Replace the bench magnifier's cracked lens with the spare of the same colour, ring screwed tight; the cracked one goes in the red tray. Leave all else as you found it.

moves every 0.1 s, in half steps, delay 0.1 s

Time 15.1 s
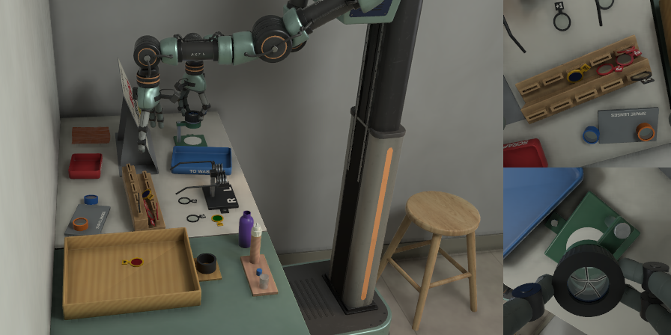C529 R461731751500600500414500550046t500468645i512531646m488531646e538665775 L440700651500600500486500401126t500575645i512426647m488426647e519631660

R501498503502386501500
R501498503502384501500
R501498503500388500500
R501498503500388500500
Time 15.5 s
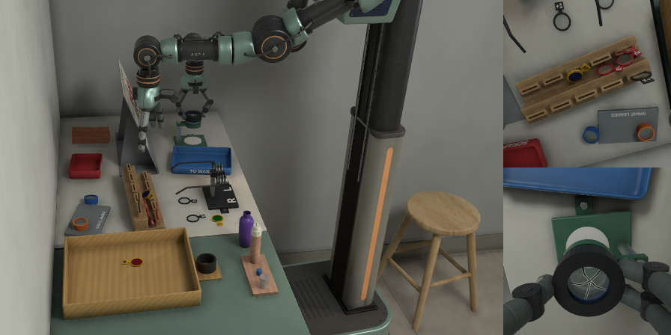C529 R461730752500600500405500470046t500468645i512532646m488531646e538665775 L440700651500600500486500401126t500575645i512426647m488426647e519631660

R501498503500388500500
R501498503500388500500
R501498503502388501500
R501498503502388501500t500527491m500477494
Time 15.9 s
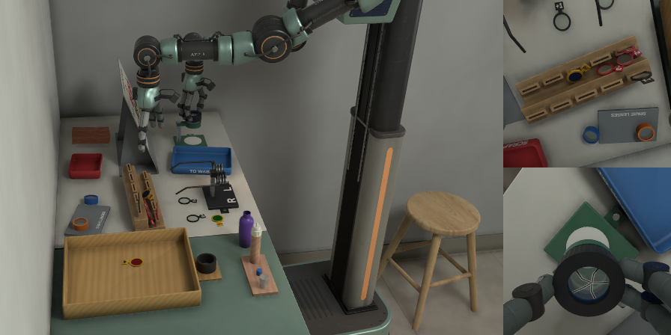C529 R461730752500600499457499410046t500468645i512532647m488531646e537665776 L440700651500600500486500401126t500575645i512426647m488426647e519631660

R502498501502384501500
R499498502501384498500
R502498501501386498500
R502498501502386501500
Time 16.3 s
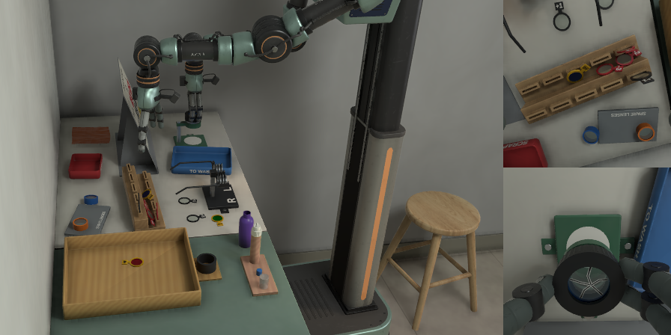C529 R461730752500600500537500407046t500468645i512532647m488531646e537665776 L440700651500600500486500401126t500575645i512426647m488426647e519631660

R502498501501384503500
R502498501500388500500
R502498501500388500500
R502498501502412501500t500514497i500488498m500488498
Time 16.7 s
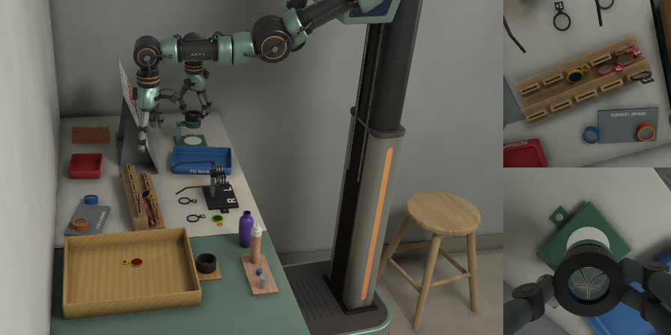C529 R461730752500600500593500464046t500468645i512532647m488531647e537665776 L440700651500600500486500401126t500575645i512426647m488426647e519631660

R501498503502458501500t500499500i500499500m500499500
R501498503t500499500i500501500m500501500
R501498503499504502500t500498500i500503500m500503500
R501498503499516502500t500497500i500504500m500503500
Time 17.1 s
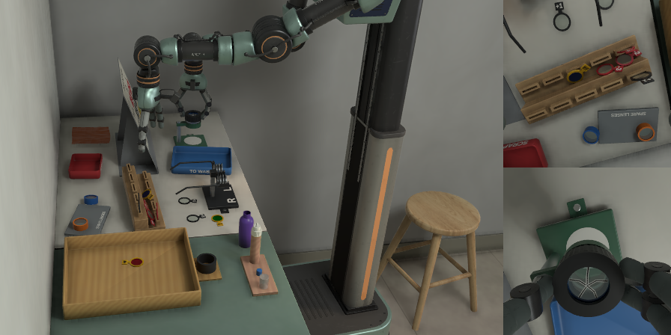C529 R461730752500600500600500503050t500466645i512533647m488533647e537665775 L440700651500600500486500401126t500575645i512426647m488426647e519631660

R501500503500532500500m500503500
R502500501500556500500
R503498499500582500500
R503496499500598500500
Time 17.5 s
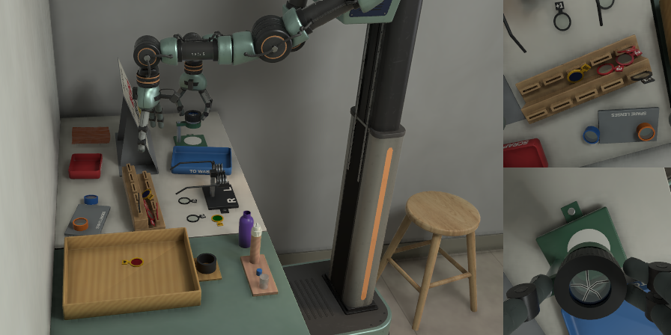C529 R461730752500600500598500479056t500464645i512537647m488536647e537665776 L440700651501600500486500401126t500575645i512426647m488426647e519631660

R503496499500604500500
R503498499500606500500t500499500
R504498500500606500500
R504498502500606500500
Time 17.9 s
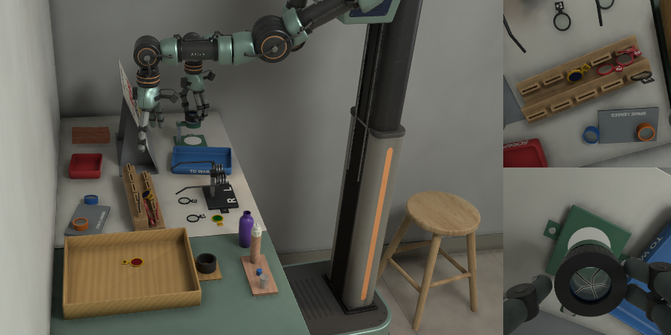C529 R461730752500600500558500419057t500463645i512537647m488537647e537665776 L440700651500600500486500401126t500575645i512426647m488426647e519631660

R504498502500606500500
R503498499499608502500
R503498499499606502500
R503498499500606500500
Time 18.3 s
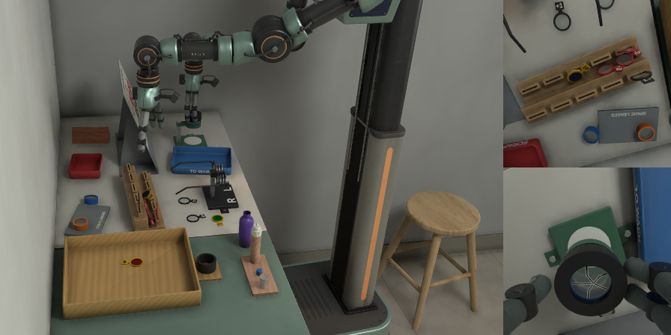C529 R461730752500600500485500401057t500463645i512537647m488537647e537665776 L440700651500600500486500401126t500575645i512426647m488426647e519631660

R504498500500606500500
R503498499500608500500
R503498499500608500500
R503498499500608500500
